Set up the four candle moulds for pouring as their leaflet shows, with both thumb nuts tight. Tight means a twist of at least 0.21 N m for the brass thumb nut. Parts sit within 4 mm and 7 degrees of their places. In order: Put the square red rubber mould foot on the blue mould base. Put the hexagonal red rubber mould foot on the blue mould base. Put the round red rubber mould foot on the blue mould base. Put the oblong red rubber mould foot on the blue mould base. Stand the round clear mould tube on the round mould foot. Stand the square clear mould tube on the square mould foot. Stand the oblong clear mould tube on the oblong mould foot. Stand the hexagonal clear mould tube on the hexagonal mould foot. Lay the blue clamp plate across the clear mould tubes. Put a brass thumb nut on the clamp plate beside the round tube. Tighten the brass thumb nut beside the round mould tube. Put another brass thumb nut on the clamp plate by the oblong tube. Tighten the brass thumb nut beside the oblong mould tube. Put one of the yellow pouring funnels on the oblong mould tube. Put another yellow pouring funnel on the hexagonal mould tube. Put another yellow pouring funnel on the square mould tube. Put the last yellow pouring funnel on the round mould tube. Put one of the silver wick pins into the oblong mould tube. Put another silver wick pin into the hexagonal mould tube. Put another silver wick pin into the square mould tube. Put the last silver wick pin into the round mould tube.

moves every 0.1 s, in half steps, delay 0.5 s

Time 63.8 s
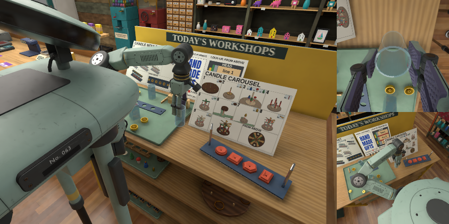C534 R515615429499600501446500416047e432574455

R590488454501510498500e605504480
R591506452501510498500e594500475
R573542460499510497500e568512485
R552574472499508497500
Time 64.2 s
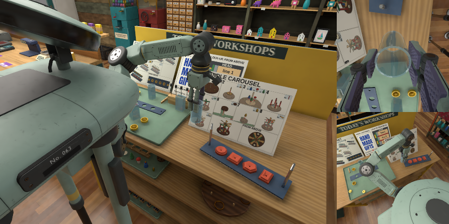C534 R532604419499600500440499420047e454571454

R530590487
R518590492
R510580494
R506562497500502500500
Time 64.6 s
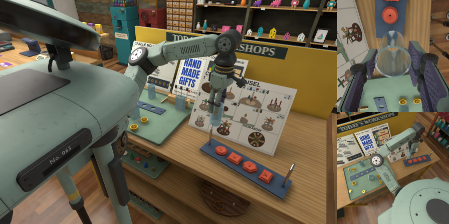C534 R550606410499600501434500425047e475572449

R504546497500502500500
R501530498
hold
R499504502
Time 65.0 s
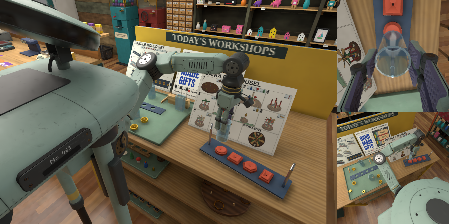C534 R555624407500600500433500426047e479579452

R500500500
hold
hold
R500502500
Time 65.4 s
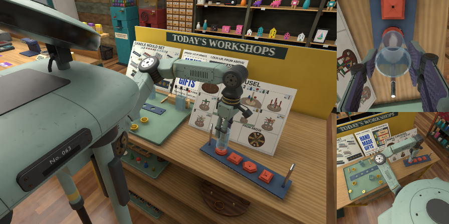C534 R556631407500600500432500426047e479582453

R500506500
R500510500
R500510500
R500512500
R500512500
R500512500
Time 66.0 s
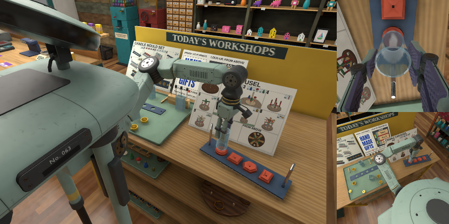C534 R556631407500600500432500426047e479582453

R500510500
R500508500
R499506502
R499506502500500500500
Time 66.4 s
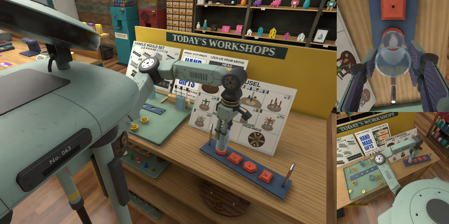C534 R556634407500600500432500426047e480583454

R500506500
R500504500
R500500500
hold
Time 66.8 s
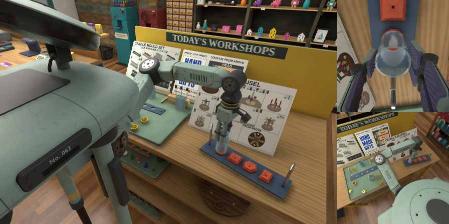C534 R556635407500600500432500426047e479584454

hold
hold
hold
hold
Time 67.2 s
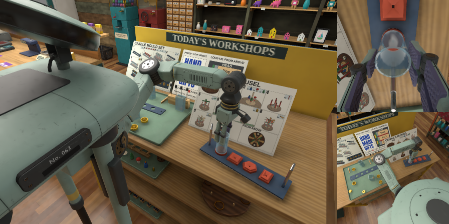C534 R556636407500600500432500426047e479585454

R500498500500500500521
hold
hold
hold
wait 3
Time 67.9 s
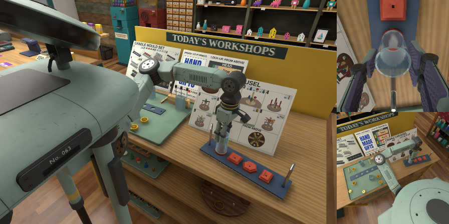C534 R556636407500600500432500426051e479585454

hold
R500482500
R496462503
R483446509
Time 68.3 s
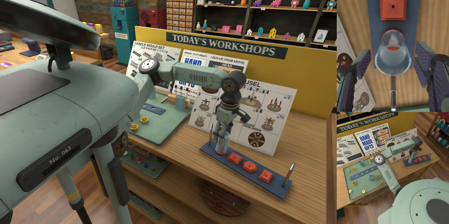C534 R556636407500600500432500426068e479585454

R465442522500502500500
R440452538
R417468550500504500500
R409480557
R405484559501504503500
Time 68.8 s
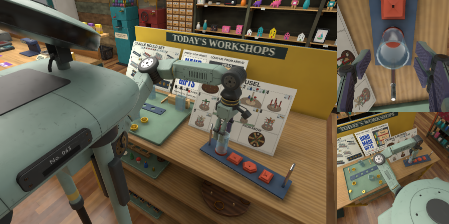C534 R554629408500600500432500426068e477582454

R405484559501504503500
R406486558499504502500
R405490559499504502500
R405492559501504503500e395514496
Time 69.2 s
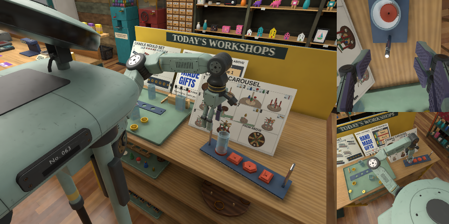C534 R539621417501600500431501428068e460580458

R405494559501504503500e389502482
R403496558501504503500e384496470
R406498558499504502500e389496461
R408502559499504502500e392490451
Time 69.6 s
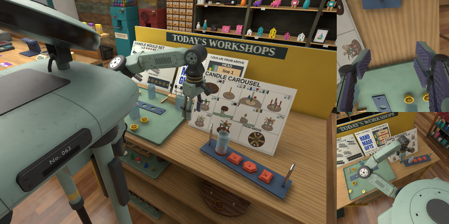C534 R519618430501600500428501430068e439585461

R406506558501504503500e399500451
R406506558502504501500e408500444
R405510559500504500500e415508443
R405512559499504502500e422500438
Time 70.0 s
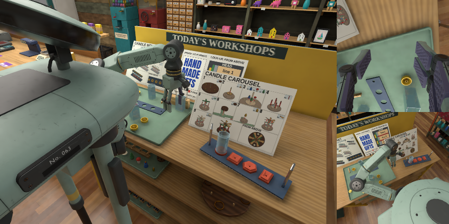C534 R499617442501600500426501432068e414585455

R406514558501504503500e433506444
R409516557502504501500e440500439
R413518554e450510449
R419518551502502501500e460502453
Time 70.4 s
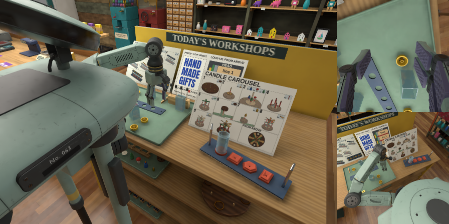C534 R479618454501600500424501435068e394586444

R436520540e472492459
R454524529501502503500e479500472
R472526517e486510488
R486524508e491512495
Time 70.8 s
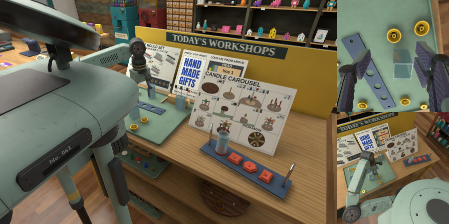C534 R460622466501600500422501437068e380588432

R495514504
R500504500500500500500
hold
R500500500
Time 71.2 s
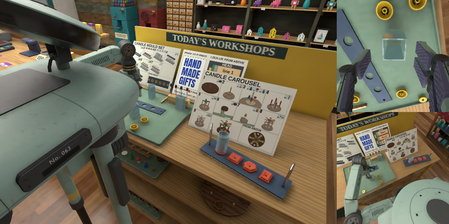C534 R449627473500600500421500438068e375588426

R500504500
R500516500
R500530500
R500540500
R500544500
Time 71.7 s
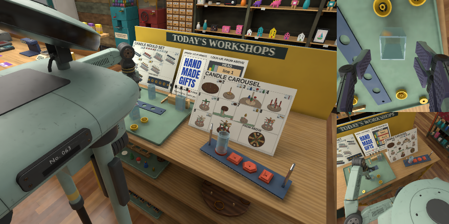C534 R448628473500600500421500438068e375589426

R500538500
R500528500
R500518500
R500510500
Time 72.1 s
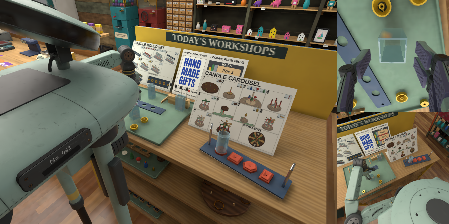C534 R448634473500600500421500438068e374592426

R500504500
hold
hold
R500500500500500500468
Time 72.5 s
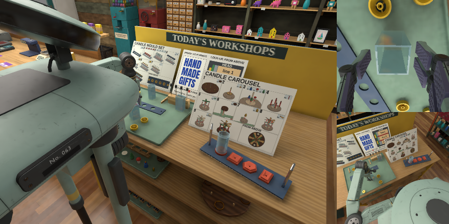C534 R448640473500600500422500438068e373595426

hold
hold
hold
hold
hold
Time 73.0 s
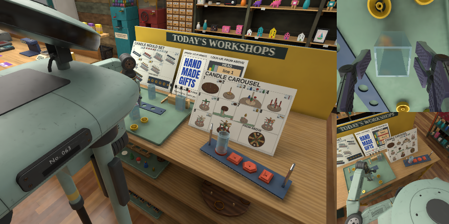C534 R448641473500600500421500438066e373595426

hold
hold
hold
hold
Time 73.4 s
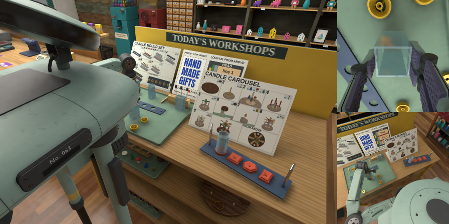C534 R448641473500600500421500438045e373595426

hold
hold
R504482497
R511464492
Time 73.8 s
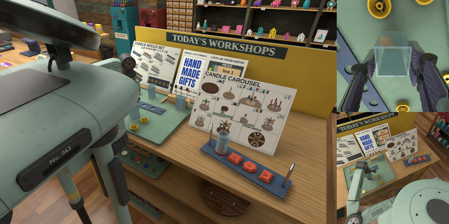C534 R448641473500600500421500438045e373595426

R529450482
R546450471500498500500
R567454457500496500500
R582462447
R587468443501498498500e548450525
R587470443499496497500
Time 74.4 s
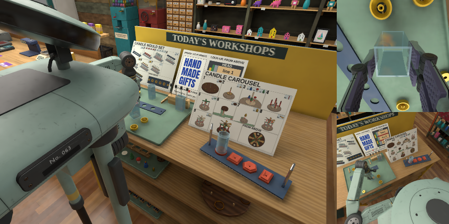C534 R450636472500600500421500438045e375592427

R587468443e560470540
R589468442498496499500e569482552
R588470444e578490557
R589470442e585494557
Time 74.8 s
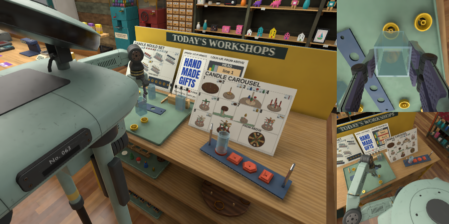C534 R465627463499600501423500437045e384582432

R588468444498498499500e592498556
R586470445500496500500e595488544
R586470445501496498500e602492539
R588468441501496498500e605488529
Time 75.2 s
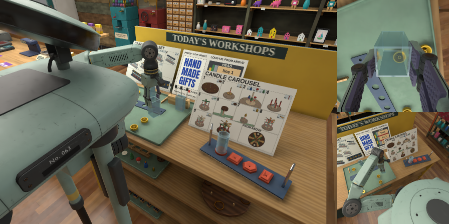C534 R483620450500600500425500434045e398576442

R589468442e610492525
R587470443498498499500e610486513
R589470442498496499500e616494510
R588472444e613492499
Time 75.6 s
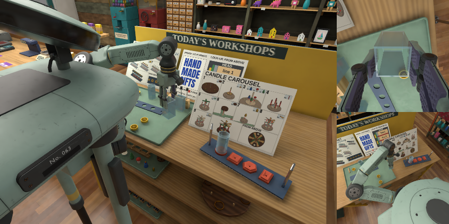C534 R505613437500600501426500432045e419574451

R589478442501496498500e618502495
R589486442e610498483
R589496442501496498500e601494474
R589502442e604510473
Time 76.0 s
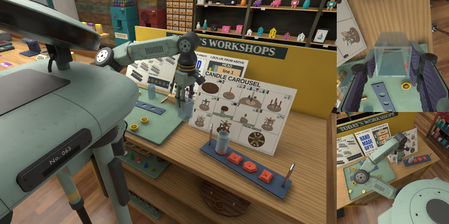C534 R521607426499600500428500431045e443572455

R590514440499498497500e603516471
R587528446499498497500e589512467
R584542448501496498500
R574556454
